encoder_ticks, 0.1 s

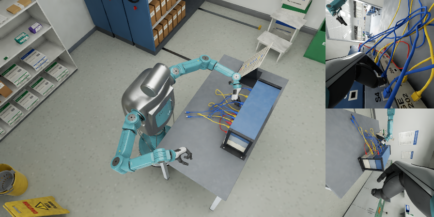R joints 100 70 -63 108 108 -64 -63, 515 -270 1190, 65 0 -76, 1 100 1, 14, tips 15 26 124, 15 68 126, 6 44 74. L joints 60 67 -57 72 129 -56 -119, 570 414 937, 61 -7 -79, 0 100 -9, 3, tips 15 -34 125, 16 -59 126, 7 -46 62. Torso joints 300. Base. Camera 734 -658 2526, -36 39 -85, 82 57 -9
3182,2844,1327,3279,3272,1318,1336,14,15,26,124,15,68,126,6,44,74,2728,2815,1405,2870,3511,1415,691,3,15,-34,125,16,-59,126,7,-46,62,300,0,0,2048

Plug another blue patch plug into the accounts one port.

3182,2845,1328,3280,3272,1318,1337,14,16,27,124,15,67,125,6,44,74,2734,2843,1412,2906,3509,1412,718,0,17,-51,120,19,-41,120,7,-46,62,300,0,0,2048
